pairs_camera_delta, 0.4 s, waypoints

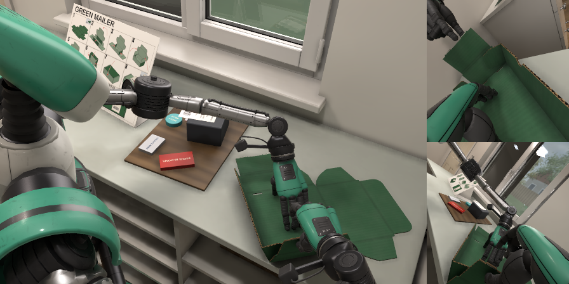R 176 184 846, -9 34 94, -15 -93 33, 34, tips 15 13 124, 15 80 126, 6 44 74, -10 40 66, -22 39 60. L 181 175 1049, 7 76 65, -19 -63 75, 96, tips 16 12 122, 21 -106 124, 4 -106 125, -13 -107 122, -28 -104 102. Base. Camera 1618, 1 -75 -66

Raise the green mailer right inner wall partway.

R: position x=+6 y=-18 z=-25 rotation rx=-11.3 ry=+0.1 rz=-2.4 grip=-1 thumb thumb_x=+1 thumb_y=+1 thumb_z=+0 middle middle_x=+0 middle_y=+0 middle_z=+0 ring ring_x=+0 ring_y=+0 ring_z=-1 little little_x=+0 little_y=+0 little_z=+0 | L: position x=-2 y=-18 z=-11 rotation rx=+0.8 ry=-0.7 rz=+0.7 grip=-1 thumb thumb_x=+3 thumb_y=-4 thumb_z=+1 middle middle_x=+2 middle_y=+8 middle_z=+2 | base forward=+0 left=+0 turn_left=+0.0
